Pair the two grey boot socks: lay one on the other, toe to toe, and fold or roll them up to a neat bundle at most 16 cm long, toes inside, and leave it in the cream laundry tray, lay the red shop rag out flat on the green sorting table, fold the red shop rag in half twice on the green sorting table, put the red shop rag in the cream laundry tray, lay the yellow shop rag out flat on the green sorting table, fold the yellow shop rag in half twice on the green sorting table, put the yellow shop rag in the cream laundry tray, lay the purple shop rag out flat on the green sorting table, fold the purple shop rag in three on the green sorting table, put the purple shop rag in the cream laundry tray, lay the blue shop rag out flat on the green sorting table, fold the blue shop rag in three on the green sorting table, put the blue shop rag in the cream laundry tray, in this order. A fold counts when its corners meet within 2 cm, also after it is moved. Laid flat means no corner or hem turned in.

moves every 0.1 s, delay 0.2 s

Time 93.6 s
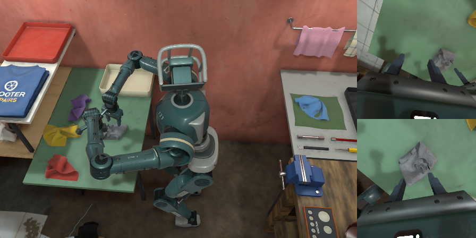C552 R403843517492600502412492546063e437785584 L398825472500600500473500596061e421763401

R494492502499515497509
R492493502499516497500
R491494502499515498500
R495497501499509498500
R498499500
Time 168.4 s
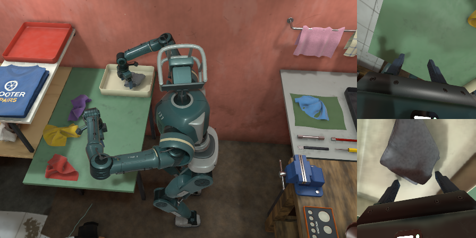C552 R410861611500600500561500421093e480779615 L398825472500600500473500596061e421763401

R506501504
R507500505
R507499505
R509499506
R510500506
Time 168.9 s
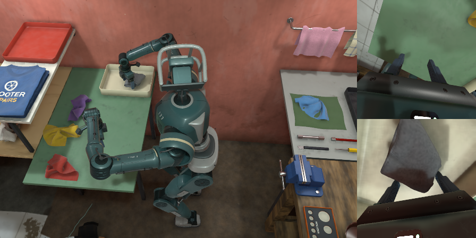C552 R413862613500600501561501421093e482780616 L398825472500600500473500596061e421763401

R512500507
R512500508
R513500509
R513500508
R508500505
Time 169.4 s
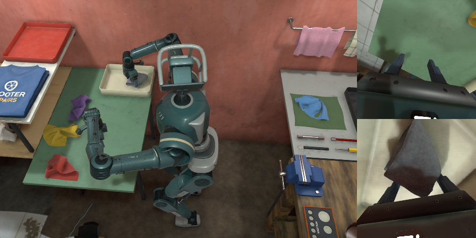C552 R419862617500600501561501421093e488780617 L398825472500600500473500596061e421763401

hold
R500500500
hold
hold
R497490499
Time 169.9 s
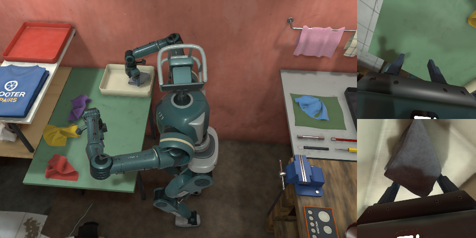C552 R422862619500600501561501421093e492781618 L398825472500600500473500596061e421763401

R494481498
R493477497
R494478496
R495479495500498500500
R496481494500495500497
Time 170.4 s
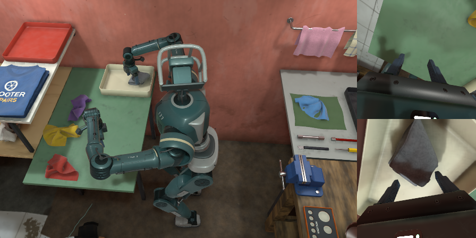C552 R420855618500600501561501421093e492780618 L398825472500600500473500596061e421763401

R498483493500490500500
R499484492500485500494
R500484491500483500500
R500485491500483500497
R499485490500483500500
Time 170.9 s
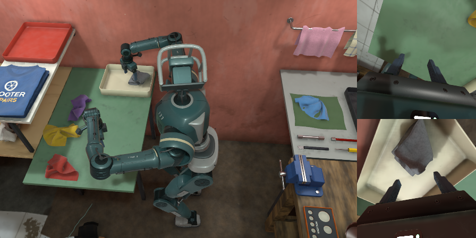C552 R418845614499600501574501433086e492779618 L398825472500600500473500596061e421763401

R499485489500483500497
R499486488500483499500e498495499
R499487488500483499497e497494499
R499488487500483500500e498496500
R499489486500483500496e498496499
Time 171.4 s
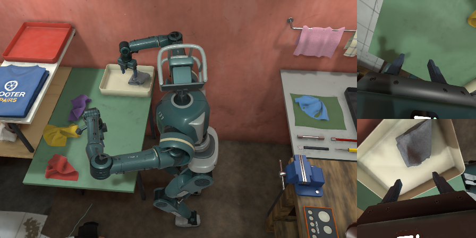C552 R418837608500600501591501459077e492778618 L398825472500600500473500596061e421763401

R500490485500483499500e497497500
R499490484500483500497e496497499
R499492484500483500500
R499492484500484500500
R500495490499490499500
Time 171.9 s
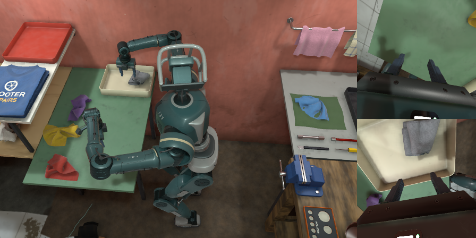C552 R417831600499600501599501490070e491776617 L398825472500600500473500596061e421763401

hold
R499500500
hold
R500500499 L499500499500501500497
R501498495500496500500 L494500492500507500500
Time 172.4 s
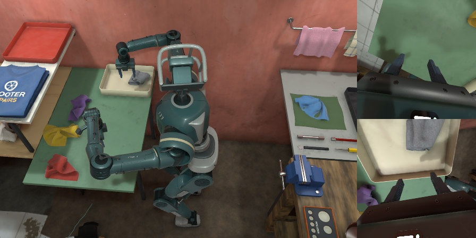C552 R417830597500600500600500502070e489775617 L398825472500600500473500596061e421763401

R501495490500491500497 L488500485500513500495
R501494486500488500500 L485501482500517500500
R501494486500488500500 L484501482500517500500
R502494487500488500500 L484501483500517500500
R502494486500488500500 L485501484500517500496
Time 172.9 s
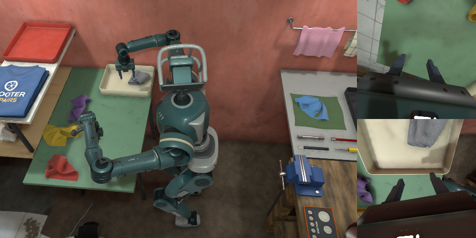C552 R418828592500600500599500515067e488774617 L394825466500600500493500600055e422764397

R501495486500488500500 L486501484500517500500
R501495486500488500500 L486501485500517500500
R502495486500489500497 L486501486500517500500e502501495
R502495485500489500500 L486501486499517500496e502499496
R501495485500488500500 L486501486500517501500
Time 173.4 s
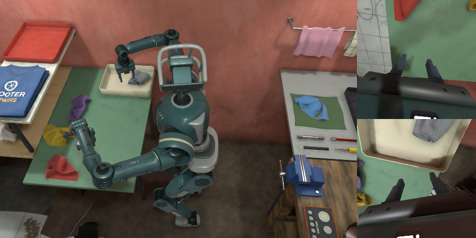C552 R419825585500600500593500536067e487773617 L386826458500600501524499597051e424767393

R501495485500488500500 L486502487500517500500
R502495485500488499500 L486502488500517500500
R502495486500488499497 L487502489500517500496
R502496485500489500500 L487502490500517500500
R501496485500489500500 L487502490500517500500
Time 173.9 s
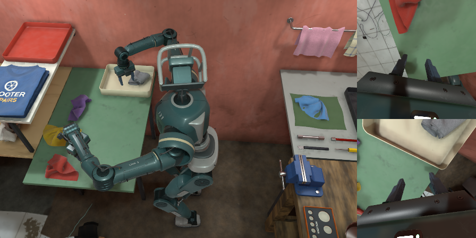C552 R420822577500600501583500556061e484771616 L378826451500600500553500585043e424768391

R501496485500488500500 L487502491500517501500
R502496485500488500500 L488503492500517501500
R502496484500486501500 L488504493500516500500
R502496484500484502496 L488504493499515500497
R502497485499484503500 L488506494499515500500e498500505
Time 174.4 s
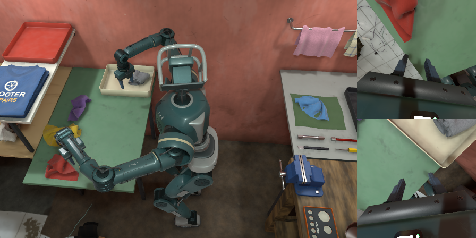C552 R421820569499600501569500573061e480769615 L372828446500600501577500564043e424770391

R502497484499484504495e498495498 L488507494500515500500
R501497484500483504500 L488508494500515500500
R501496483500483503500 L488510494500515500500
R502497483500484503500 L488512495500515500500
R502497484500484503497 L489513495500515501500
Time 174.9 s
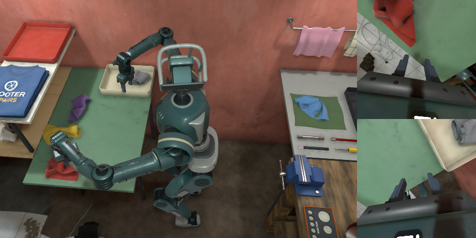C552 R421818560493600500543504590056e478767614 L365831442500600500591500541040e423772394

R502497484500483503500 L489514495500515501500
R502497483500483503500 L489515496500515500497
R502497483499483503500 L489515496500515500497
R502497483499484503500 L489515497500515500500
R502498482500484503500 L489515498500515500500
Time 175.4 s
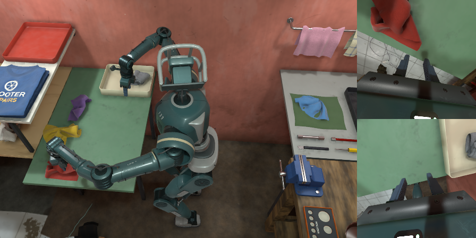C552 R423816551488599497513505599053e475766612 L359839440500600500599500514037e421777397

R502498483500484503497 L491515499500514500500
R501499490500490502500e498496499 L494510499500509501500
Re500496499
L500500500500500500500
hold
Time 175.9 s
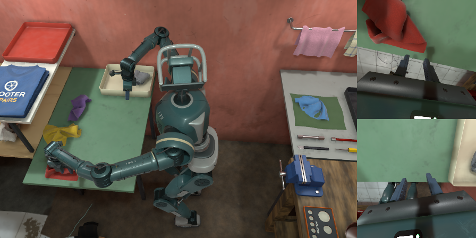C552 R424815544484598493489505599050e472765611 L354845439500600500600500492037e419781401

hold
hold
R501500500 L500514502
L500529504
R500500500 L501534504e499513506
L501529503
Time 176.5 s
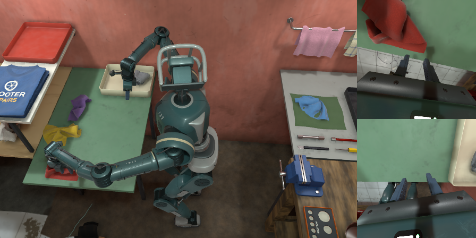C552 R424815544484598493489505599050e472764611 L355847439500600500600500492037e419782401

L500523502
L500519502
L500514501
L501510500
L500507500
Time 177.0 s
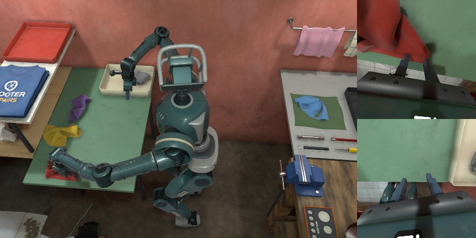C552 R424815544484598493489505599050e472764611 L355862441500600500600500492037e418789405

L500505500
hold
hold
hold
hold
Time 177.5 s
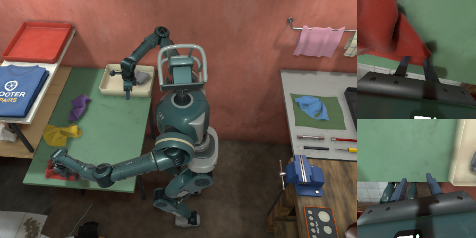C552 R424815544484598493489505599050e472764611 L355865441500600500600500492037e418791405

hold
L500503500500500500494
hold
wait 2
L500503500500500500495
hold
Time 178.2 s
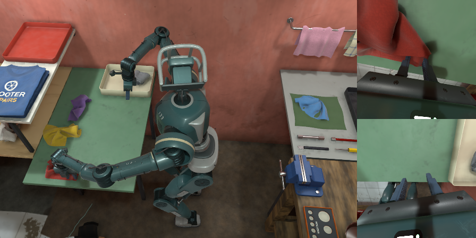C552 R424815544484598493489505599050e472764611 L355865441500600500600500492031e418791405

L501503499
hold
hold
L501503499500500499495
hold
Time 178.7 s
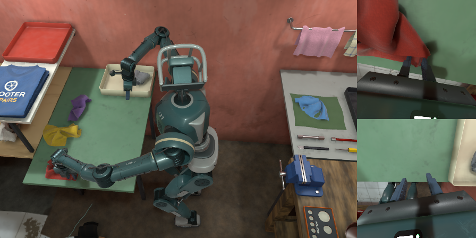C552 R424815544484598493489505599050e472764611 L355865441499600500600501492026e418791405

L500503500500500500497
hold
hold
L501503499499500499497
hold
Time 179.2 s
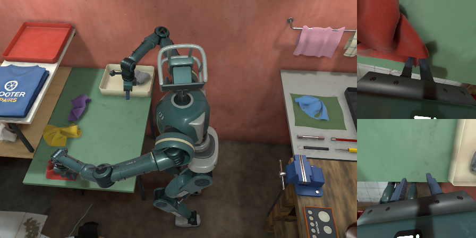C552 R424815544484598493489505599050e472764611 L355865441499600501600501492019e418791405

L500503500500500500500
L500503500500500500495
hold
L501503499500500500497
hold
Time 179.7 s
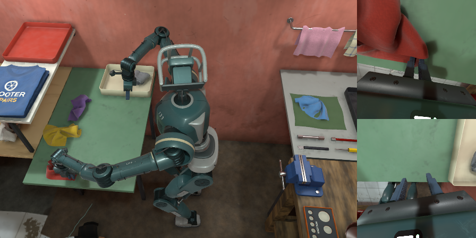C552 R424815544484598493489505599050e472764611 L355865441500600500600500492011e418791405

L500503499500500500504
L500503499500500499497
L501503499500500499497
hold
L500503500500500500504
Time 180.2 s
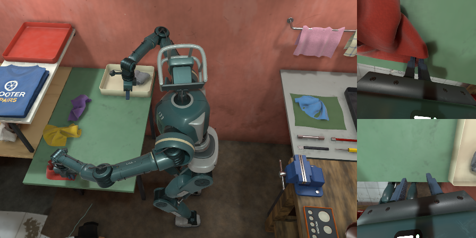C552 R424815544484598493489505599050e472764611 L355865441500600501600500492005e418791405

L500503500499500500495
hold
hold
hold
hold
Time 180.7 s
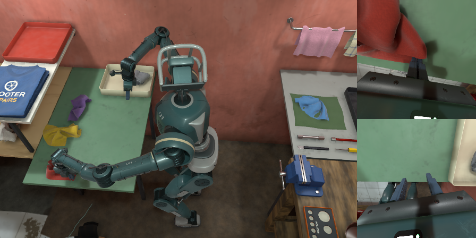C552 R424815544484598493489505599050e472764611 L355865441500600500600500492002e418791405

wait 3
L508497501
L515492502
L519488503
L521489505
L523492507e505489485
L526494508
L528495510
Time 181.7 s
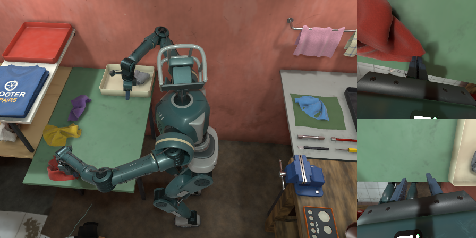C552 R424815544484598493489506599050e472764611 L362861443499600500600501492002e420788398

L531497512
L532497514
L533497514
L534497514
R500500500500499500500 L534498514e503496494
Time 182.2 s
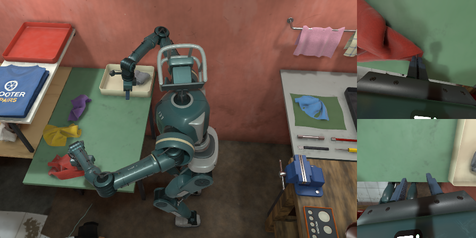C552 R424815544484598493489506599050e472764611 L378858448500600500600500492002e423784391

R499500500500496501500 L534499513e502497496
R499500499501493501500 L533501512e501496497
R498500497501490501500 L533502511500500500500e501500498
R497499496501489501500 L532501510e501502498
R495500494501488502500 L532501510
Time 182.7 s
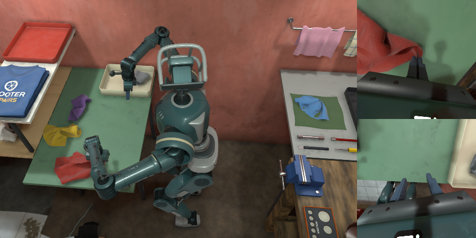C552 R424815544484598492484505599050e472764611 L396858456500600500600500492002e424783389

R494501493501487502500 L533503510
R493500492501487502500 L534503510
R493500491501488502500 L534503509e498502503
R492500490501488502500 L533504509e497502505
R492500490501489501500 L531504508e497503506
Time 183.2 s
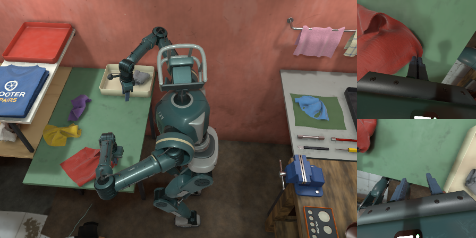C552 R421815540482598491462502593050e469764609 L414859461500600500600500492002e424784389

R495500494501493501500 L520503505e498503504
Le499501501
hold
hold
hold
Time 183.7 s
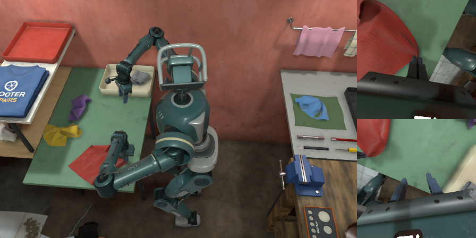C552 R418815536482598490448499586050e465763607 L426860464500600500600500492002e423785392

hold
hold
L500501500500493500500
L501501500500486500500
L501501500500483500500
L501501500500482500500
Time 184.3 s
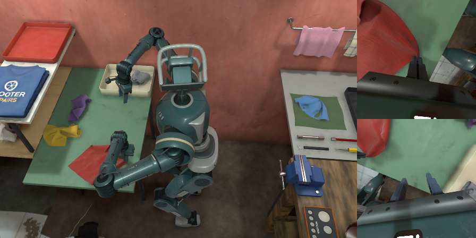C552 R418815537482598490449499586050e465763607 L426860464500600500600500496002e423786392

L501501500500482500500
L501502501500483500500
L501502501500483500500
L501502501500483500500e500502499
R500500499 L502503500500483500500
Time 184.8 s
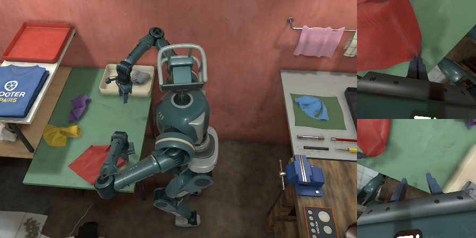C552 R418815537482598490449499586050e465763607 L426861465500600500596500527002e423788391

L502504500500484500500
L502505501500488501500
L502506501500493500500
L503508500
L502509500500500500510
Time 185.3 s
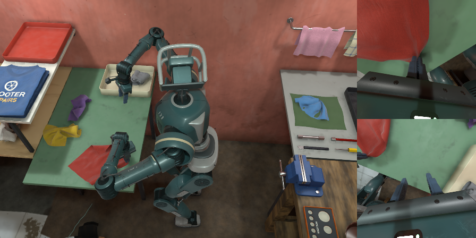C552 R418815536482598490449499586050e465763607 L427862465500600500584500553002e424790392

L502509499500500500506
L502504501500500500511
L503502501
L504502502500501500512
L503502502
